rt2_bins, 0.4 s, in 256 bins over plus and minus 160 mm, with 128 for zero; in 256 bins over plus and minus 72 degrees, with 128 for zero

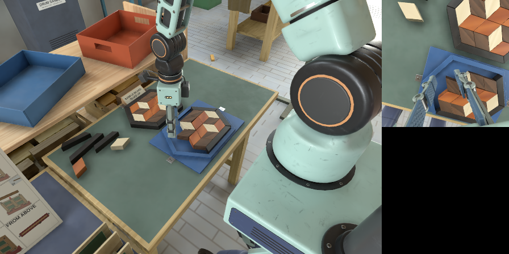R 415 -64 779, 0 1 -100, 54 -84 -1, 46. Base. Camera 28 350 1343, 43 -56 -71, -79 -61 0

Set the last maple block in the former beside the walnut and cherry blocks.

0 182 184 128 128 128 137 163 128 128 128
